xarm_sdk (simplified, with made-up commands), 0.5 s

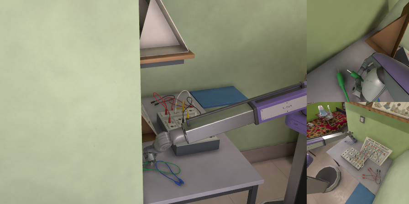R 742 -461 811, 11 1 -99, -21 -98 -3, 0, tips 16 37 103, 20 56 103, 7 33 71, -8 29 65, -17 31 57. Base. Camera 1577 698 1928, -53 -71 -47, -80 60 0
arm.set_servo_cartesian([742.5, -460.7, 810.5, -178.2, -6.0, -12.2])
arm.set_gripper_position(0)
arm.move_thumb(16.5, 37.1, 103.4)
arm.move_index(19.6, 56.4, 102.7)
arm.move_middle(6.7, 32.7, 71.0)
arm.move_ring(-7.9, 29.0, 64.8)
arm.move_little(-16.6, 30.9, 56.7)
base.move(0.0, 0.0, 0.0)

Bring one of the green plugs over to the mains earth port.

arm.set_servo_cartesian([725.6, -421.9, 898.3, -178.2, -6.0, -12.2])
arm.set_gripper_position(3)
arm.move_thumb(20.2, 54.9, 92.2)
arm.move_index(23.0, 40.6, 91.8)
arm.move_middle(6.7, 32.6, 70.4)
arm.move_ring(-8.1, 28.9, 62.9)
arm.move_little(-15.9, 30.8, 57.9)
base.move(-0.1, 0.0, 0.0)
